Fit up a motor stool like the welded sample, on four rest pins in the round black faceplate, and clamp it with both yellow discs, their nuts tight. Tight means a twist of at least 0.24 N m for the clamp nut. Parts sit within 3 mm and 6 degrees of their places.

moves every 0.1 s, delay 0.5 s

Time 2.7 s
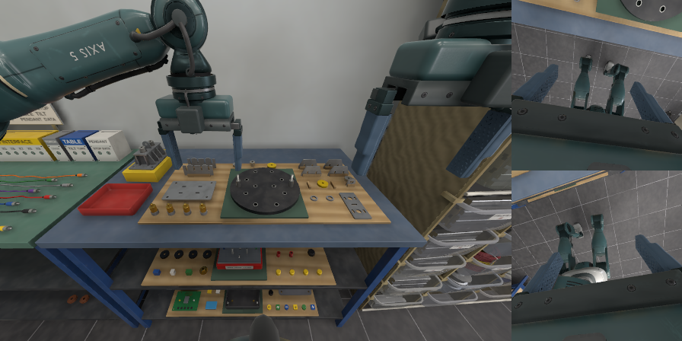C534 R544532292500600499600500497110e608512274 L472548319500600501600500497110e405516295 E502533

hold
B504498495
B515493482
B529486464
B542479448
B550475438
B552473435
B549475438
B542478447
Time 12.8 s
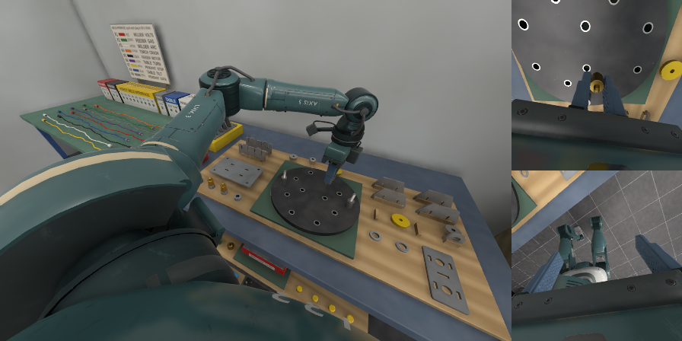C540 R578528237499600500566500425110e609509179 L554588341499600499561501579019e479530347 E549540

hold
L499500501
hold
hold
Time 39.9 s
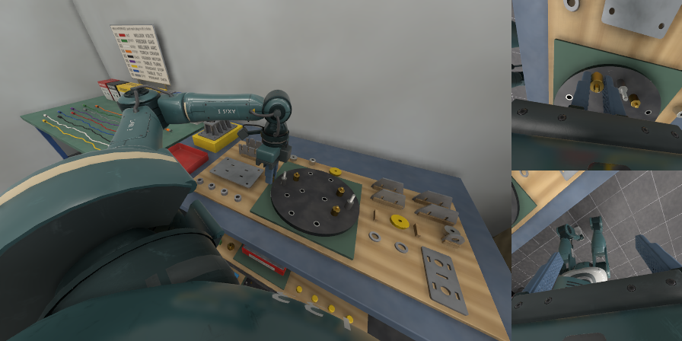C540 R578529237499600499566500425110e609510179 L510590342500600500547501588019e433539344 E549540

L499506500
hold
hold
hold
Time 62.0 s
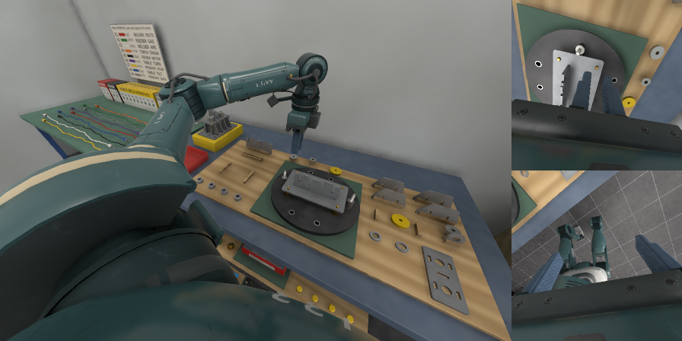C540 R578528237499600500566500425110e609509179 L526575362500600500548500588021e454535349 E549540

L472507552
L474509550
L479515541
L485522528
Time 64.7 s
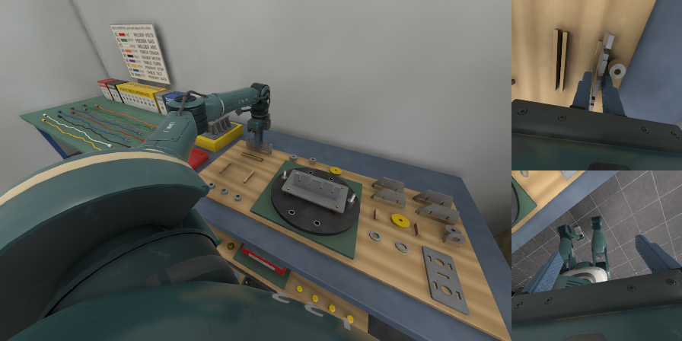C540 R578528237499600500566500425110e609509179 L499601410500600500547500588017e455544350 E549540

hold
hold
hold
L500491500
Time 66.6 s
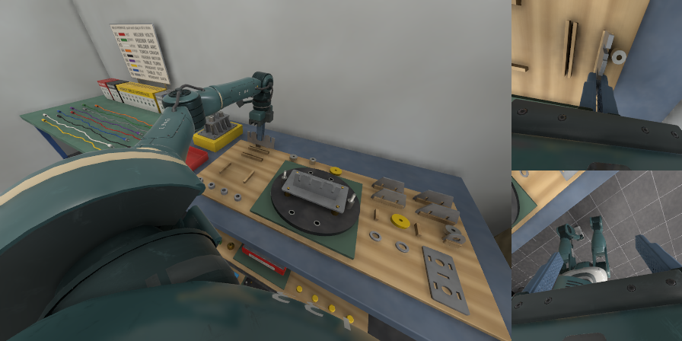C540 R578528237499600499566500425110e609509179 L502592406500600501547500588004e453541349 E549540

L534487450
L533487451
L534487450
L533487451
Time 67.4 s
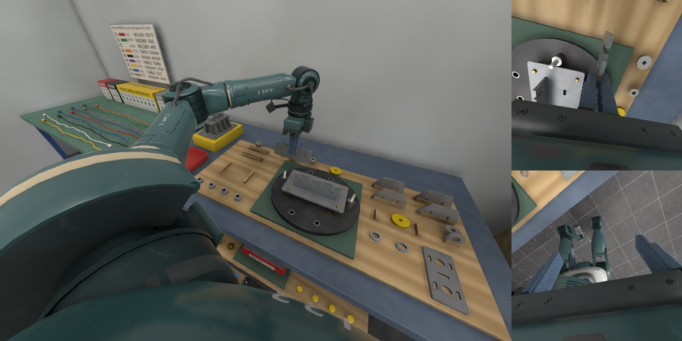C540 R578528237499600499566500425110e609509179 L529582367500600501548500588004e457537350 E549540

L502522496499500500500e502504500
L500514499e501503500
L500506500
hold
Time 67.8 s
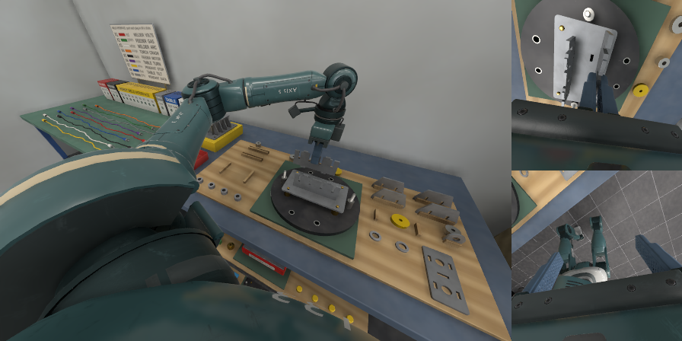C540 R578528237499600499566500425110e609509179 L542578348500600501548500588004e468535350 E549540

hold
hold
L500501500501500500500
L500502500
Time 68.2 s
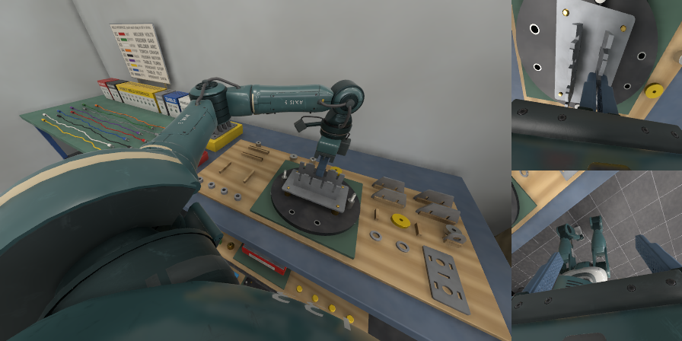C540 R578528237499600499566500425110e609509179 L544586344499600500548501588004e470537350 E549540

L500503500
L500503500
L500503500
L500502500
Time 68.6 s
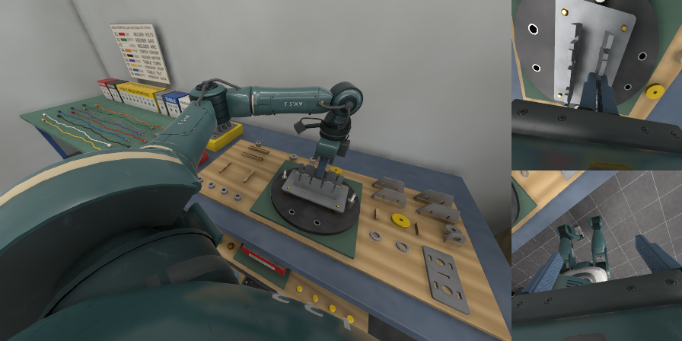C540 R578528237499600500566500425110e609509179 L544586345500600500548500588004e470537350 E549540

L499501499
L499501499
hold
L500500500
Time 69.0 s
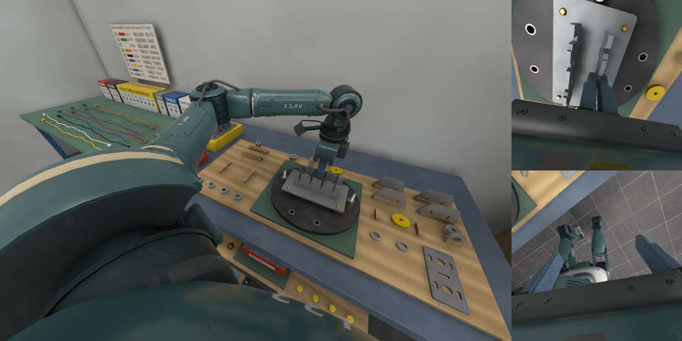C540 R578528237499600500566500425110e609509179 L544588345500600500548500588004e470538350 E549540

L500500500
hold
hold
L500500500500500500514
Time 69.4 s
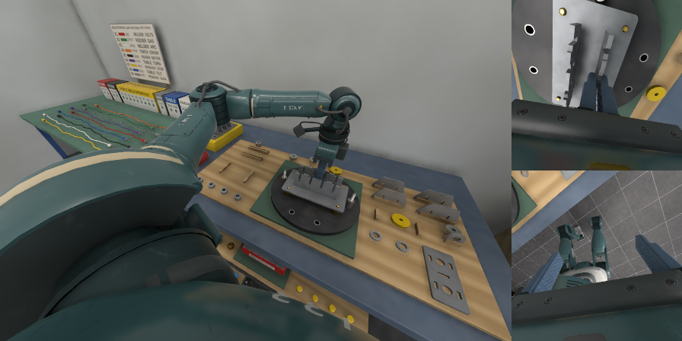C540 R578528237499600500566500425110e609509179 L544589344500600501548500588004e469538350 E549540

L500500500500500500509
hold
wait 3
L500492500
L500484500
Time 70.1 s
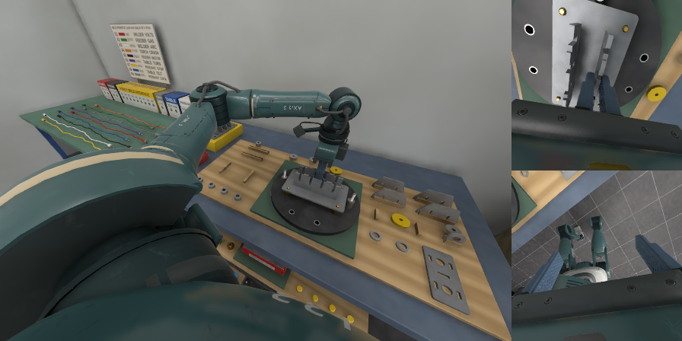C540 R578528237499600500566500425110e609509179 L544589345500600500548500588010e469538350 E549540

L500476500
L500473500
L500476500
L500483500
L500492500
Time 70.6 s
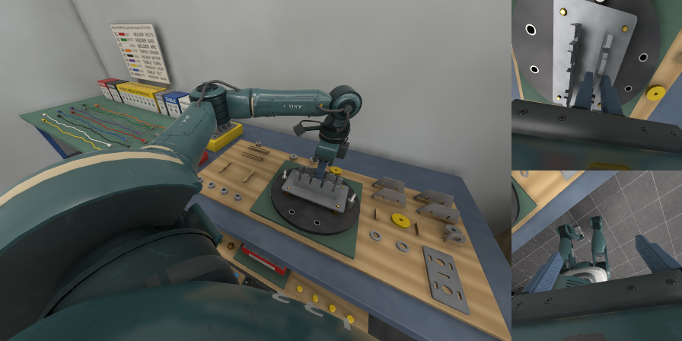C540 R578528237499600500566500425110e609509179 L544587345500600500548500588013e470538350 E549540

hold
L500500500
hold
hold
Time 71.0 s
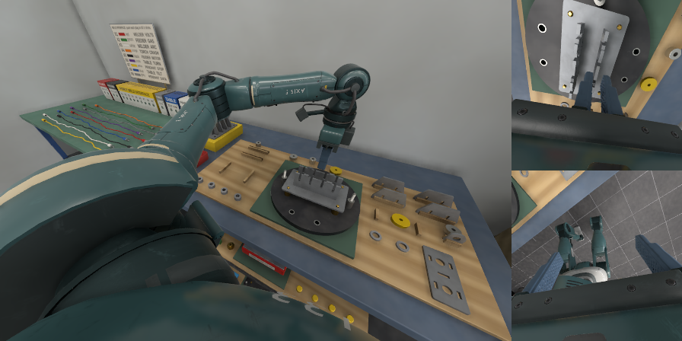C540 R578528237499600500566500425110e609509179 L544577345500600500548500588013e470534350 E549540

B502496493
B505489481
B510481467
B513474455
B516469446
B517466442
B517466441
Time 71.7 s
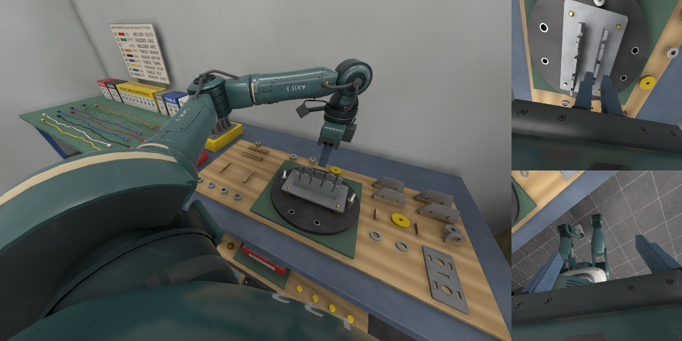C540 R578528237499600500566500425110e609509178 L544576345500600500548500588013e471533349 E549540

B516467443
B514471449
B511477458
B508484470
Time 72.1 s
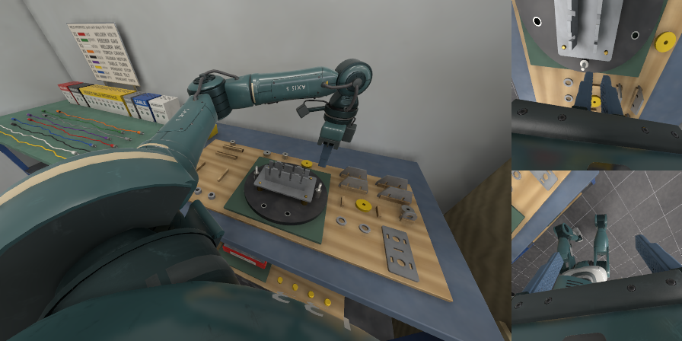C540 R578528237500600499566500425110e609509179 L544576344500600500548500588013e470533349 E549540

B505491484
hold
hold
hold
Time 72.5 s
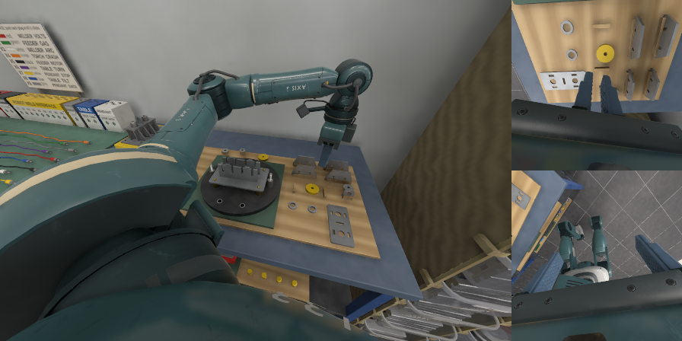C540 R578528237499600500566500425110e609509176 L544576345499600500548500588013e474533349 E549540

hold
hold
L502502505500508500511
L504504512500517500533
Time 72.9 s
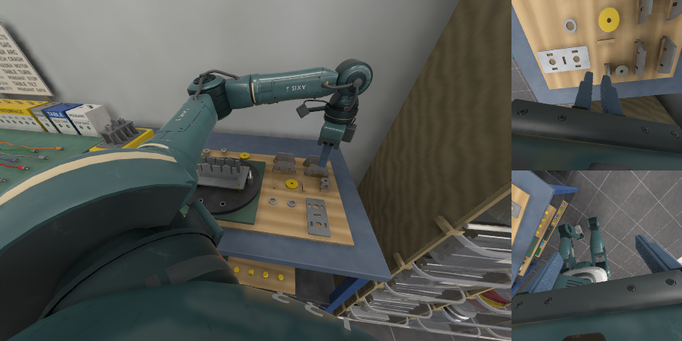C540 R578528237499600500566500425110e608509179 L544576345499600501548500588013e470533349 E549540

L508507518500526500500
L510509523500533500540
L510510525500537500500
L510510525500538499540
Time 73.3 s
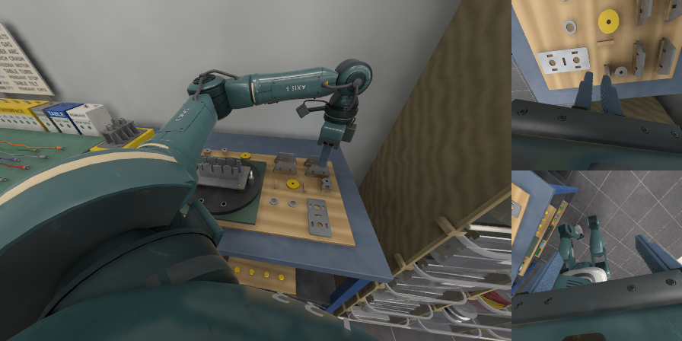C540 R578528237499600500566500425110e609509179 L544576345500600501548500588013e470533349 E549540

L510509525500538499535
L511510525500538500540
L510513525500537500536
L509517522500533500500
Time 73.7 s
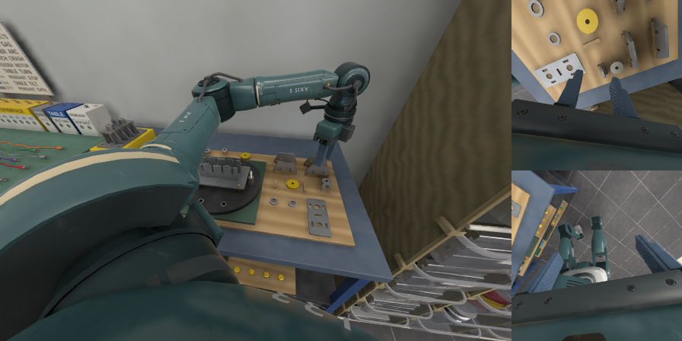C540 R578528237499600500566500425110e609509179 L547578351499600500575500566046e473535349 E549540

L505521514500521500500
L502522505500509500500
L500515501
hold
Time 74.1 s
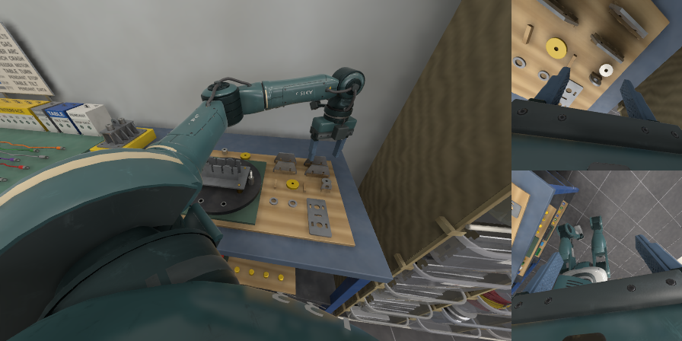C540 R578528237499600500566500425110e609509179 L551582362500600500598500518082e478537349 E549540

hold
hold
L500510500501500499491
L500521500
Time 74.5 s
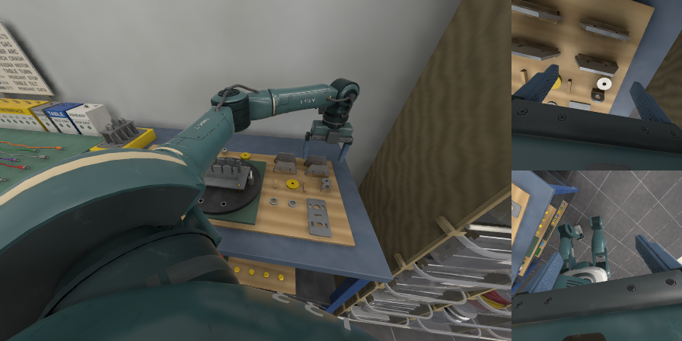C540 R578528237499600500566500425110e609509179 L553590368499600500599501485109e482541348 E549540

L499530500
L500530500
L500526499
L500518500
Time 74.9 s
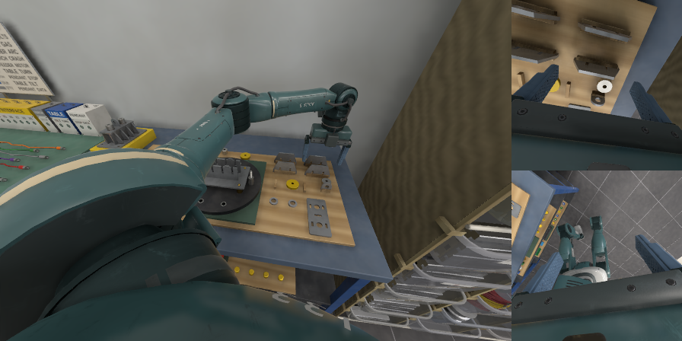C540 R578528237499600500566500425110e609509179 L553592368500600500599500485109e482541348 E549540

L500509500
L500503500
hold
L500500500500500500479
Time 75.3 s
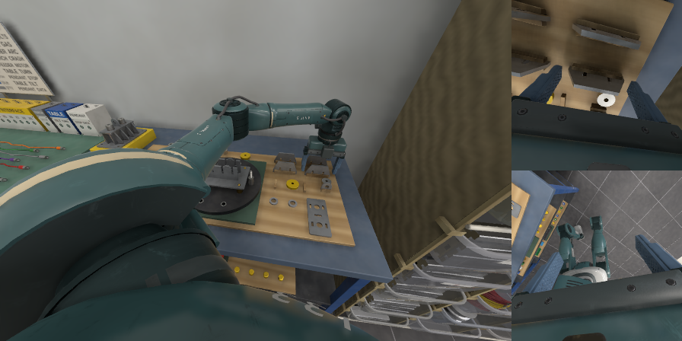C540 R578528237499600500566500425110e609509179 L553604368500600500599500485100e481546348 E549540

hold
hold
hold
hold
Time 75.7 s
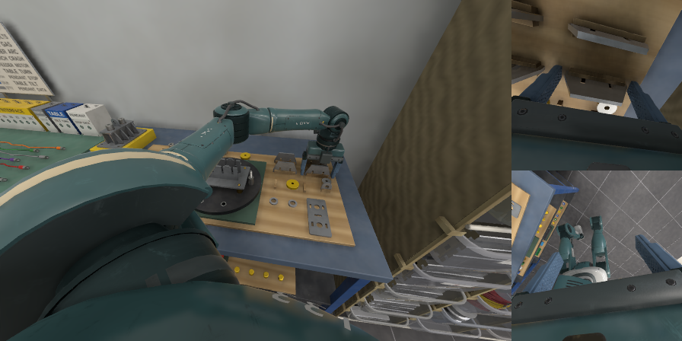C540 R578528237499600500566500425110e609509179 L553607368500600500599500485100e481548348 E549540

hold
L500491500
L500482500
L500477500
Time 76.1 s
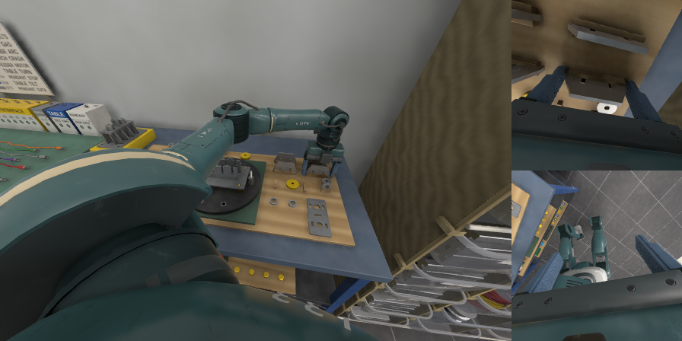C540 R578528237499600500566500425110e609509179 L553607368500600500599500485089e481548348 E549540

L500480500
L500489500
L501496500
hold
L500499500
L499497500e499494501
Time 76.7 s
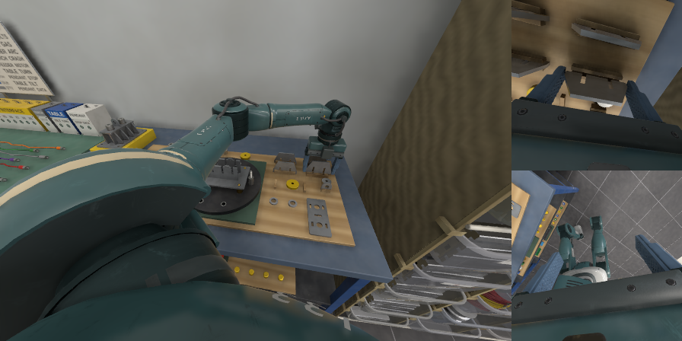C540 R578528237499600500566500425110e609509179 L553602368500600501599500485089e481546348 E549540

L495488499500497500500
L488478498500493500500
L470475496499485500500
L452479494499477500500
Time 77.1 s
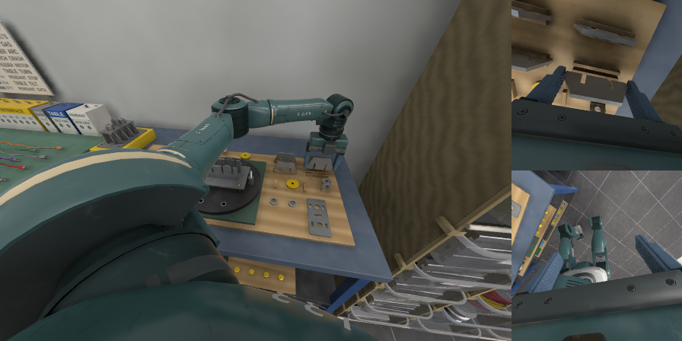C540 R578528237499600500566500425110e609509179 L554599368500600500599500485089e481545348 E549540

L442482493500472500500
L440483492500470501500
L439483492499470501500
L439484492499470501500
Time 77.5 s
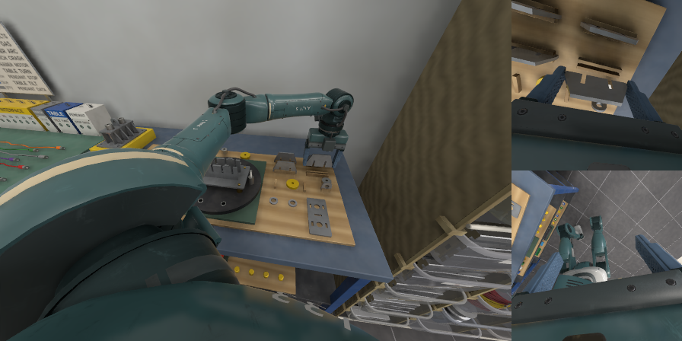C540 R578528237499600500566500425110e608509179 L551594368500600501599500490089e478541349 E549540

L438484492499469501500
L439484491499469501500
L439484492500470501500
L439484492500470501500
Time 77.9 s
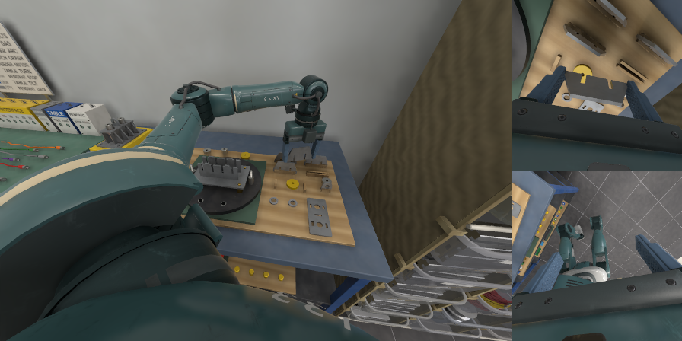C540 R578528237499600500566500425110e609509179 L533587365501600501598499521089e456539350 E549540

L439484492499470501500
L439484492499470501500
L442486492500471501500
L447492493500473501500
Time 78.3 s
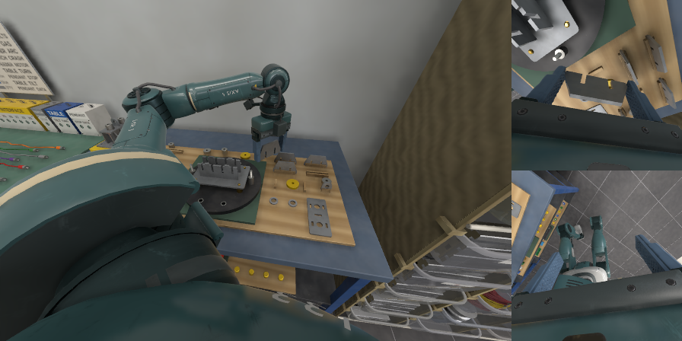C540 R578528237499600500566500425110e609509179 L504580361500600500576500565089e432539344 E549540

L463507496500482500500
L480521498500491500500
L493522499500496501500e493504490
L498515500e496504495
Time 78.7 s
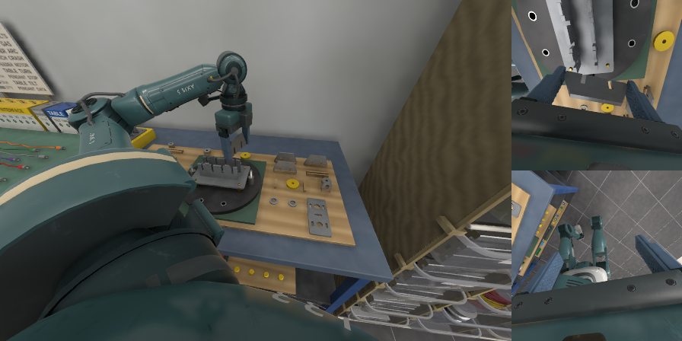C540 R578528237499600500566500425110e609509179 L479573357500600500542500591089e413542331 E549540

L500507500500500500500
L500503500
hold
hold
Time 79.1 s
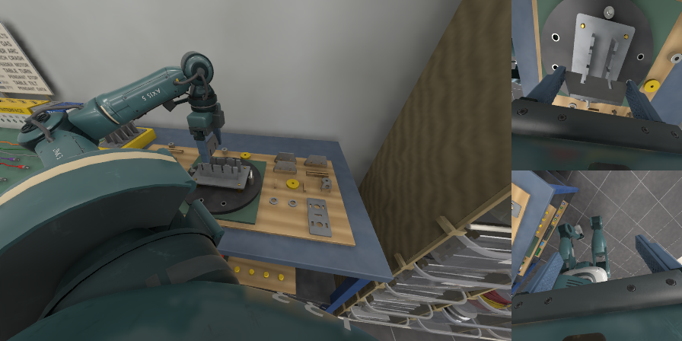C540 R578527237499600500566500425110e609509179 L463574355500600500516500599089e401544320 E549540

hold
L501500502
L502501503501500499500
L502503502
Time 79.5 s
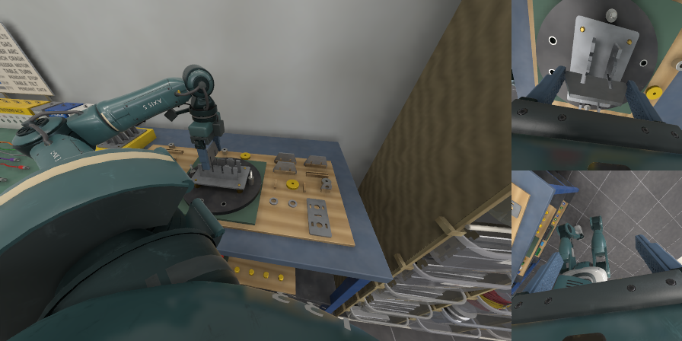C540 R578528237499600500566500425110e609509179 L462580355499600500514500599089e401545318 E549540

L501505500
L500504500
hold
L500502500
L500503500
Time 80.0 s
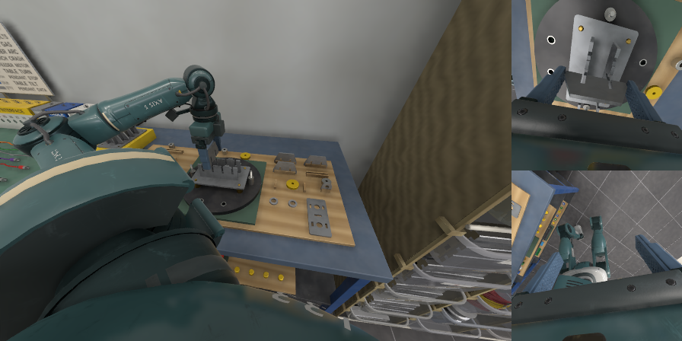C540 R578528237499600500566500425110e609509179 L463580356499600500514500599089e401545319 E549540

hold
hold
hold
L500504500
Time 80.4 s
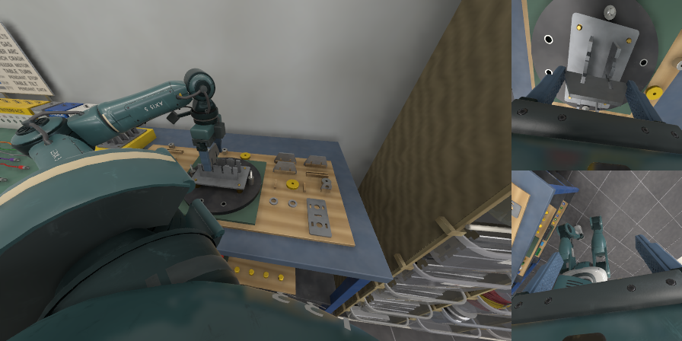C540 R578528237499600500566500425110e609509179 L463582356500600501514499599089e400545318 E549540

L500509500
L499511500
L500509500
L500506500
L500504500
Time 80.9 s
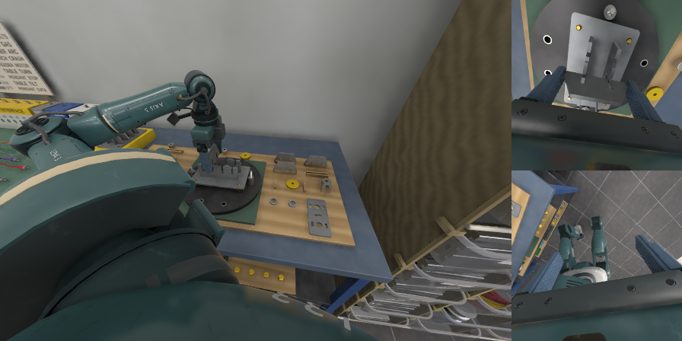C540 R578528237499600500566500425110e609509179 L463583356500600501514499599089e400545318 E549540

hold
hold
hold
L500500500
